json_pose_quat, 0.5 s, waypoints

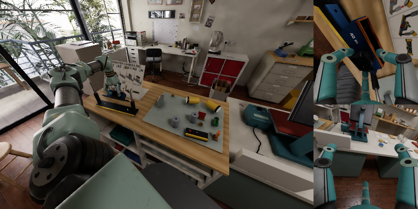R 271 -542 204, 95 10 -29, 2 -97 -25, 142, tips 0 -82 147, 71 41 147, -71 41 147. L 374 728 131, 4 3 -100, 92 40 5, 61, tips 0 36 146, 34 -20 146, -34 -21 146. Base. Head 42 41. Camera 87 58 596, 56 50 -66, 67 -75 0
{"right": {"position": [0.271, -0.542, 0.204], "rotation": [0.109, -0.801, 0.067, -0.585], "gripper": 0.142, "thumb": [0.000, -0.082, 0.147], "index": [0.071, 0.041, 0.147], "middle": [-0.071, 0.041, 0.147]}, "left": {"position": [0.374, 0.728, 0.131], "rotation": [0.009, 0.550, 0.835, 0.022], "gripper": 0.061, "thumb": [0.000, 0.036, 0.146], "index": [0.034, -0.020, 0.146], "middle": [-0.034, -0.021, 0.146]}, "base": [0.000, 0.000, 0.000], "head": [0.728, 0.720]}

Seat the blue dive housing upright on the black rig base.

{"right": {"position": [0.271, -0.543, 0.204], "rotation": [0.110, -0.801, 0.068, -0.585]}, "left": {"position": [0.357, 0.721, 0.125], "rotation": [0.074, 0.543, 0.827, 0.124], "gripper": 0.046, "thumb": [0.000, 0.030, 0.145], "index": [0.009, -0.015, 0.138], "middle": [-0.009, -0.014, 0.137]}}
